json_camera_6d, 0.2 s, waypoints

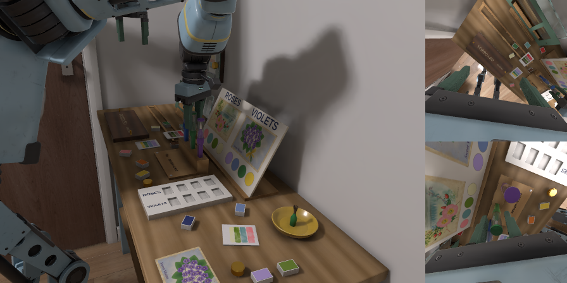R -56 -55 894, -4 91 41, -56 32 -76, 36. L -282 -362 1084, -4 91 41, 82 26 -50, 110. Base. Camera 443, 4 -91 -41
{"right": {"position": [-0.056, -0.055, 0.894], "rotation": [0.829, 0.259, -0.496, -0.558, 0.324, -0.764], "gripper": 0.036}, "left": {"position": [-0.282, -0.362, 1.084], "rotation": [0.565, -0.315, 0.762, 0.824, 0.259, -0.504], "gripper": 0.110}, "base": [0.000, 0.000, 0.000]}

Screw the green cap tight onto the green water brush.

{"right": {"position": [-0.055, -0.075, 0.885], "rotation": [0.907, 0.206, -0.368, -0.420, 0.361, -0.832], "gripper": 0.036}, "left": {"position": [-0.283, -0.362, 1.084], "rotation": [0.565, -0.315, 0.762, 0.824, 0.259, -0.504], "gripper": 0.110}, "base": [0.000, 0.000, 0.000]}
